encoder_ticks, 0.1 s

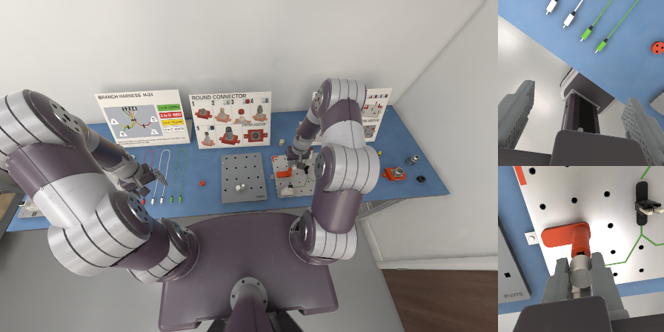R joints 11 38 30 95 0 17 -11, 422 -258 118, 0 0 -100, -1 -100 0, 23. L joints 32 6 39 112 0 23 -6, 306 344 226, 0 0 -100, 45 -89 0, 94. Torso joints 880. Base. Camera 8 -6 876, 49 -5 -87, -9 -100 0
2172,2484,2390,3132,2053,2237,1924,23,2417,2115,2494,3325,2048,2305,1981,94,880,0,0,2048

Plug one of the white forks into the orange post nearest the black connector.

2171,2500,2395,3121,2043,2222,1934,0,2417,2115,2494,3326,2048,2305,1981,94,880,0,0,2048
